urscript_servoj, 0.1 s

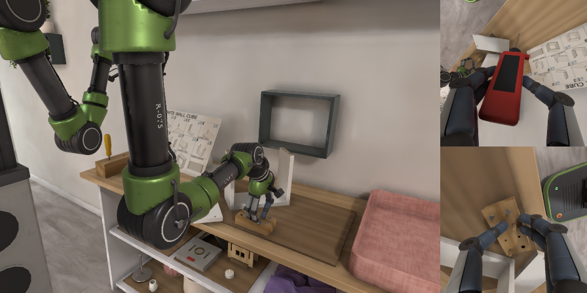R joints -1 -5 104 -12 -59 -162, 499 -235 838, 1 0 -100, -97 26 -1, 18, tips 0 -18 145, 12 17 147, -12 17 147. L joints 15 17 139 0 -113 -138, 503 271 1175, 29 -37 -88, 70 71 -7, 35, tips 0 19 141, 12 -33 148, -12 -32 148. Torso joints 685. Base. Camera -209 -552 1314, 79 53 -30, 56 -83 1
servoj([-0.0111, -0.0941, 1.8094, -0.2042, -1.0348, -2.8272]) # right
rq_move(218) # right
set_thumb([0.000, -0.018, 0.145]) # right
set_index([0.012, 0.017, 0.147]) # right
set_middle([-0.012, 0.017, 0.147]) # right
servoj([0.2616, 0.2986, 2.4346, 0.0073, -1.9664, -2.4167]) # left
rq_move(185) # left
set_thumb([0.000, 0.019, 0.141]) # left
set_index([0.012, -0.033, 0.148]) # left
set_middle([-0.012, -0.032, 0.148]) # left
set_torso([0.685])
set_base([0.000, 0.000, 0.0000])

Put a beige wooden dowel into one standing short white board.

servoj([-0.0122, -0.0956, 1.8049, -0.2064, -1.0286, -2.8248]) # right
set_thumb([0.000, -0.018, 0.146]) # right
servoj([0.2622, 0.3008, 2.4354, 0.0079, -1.9697, -2.4167]) # left
rq_move(215) # left
set_thumb([0.000, -0.013, 0.121]) # left
set_index([0.012, 0.001, 0.137]) # left
set_middle([-0.012, 0.001, 0.137]) # left
set_base([0.000, 0.000, 0.0001])
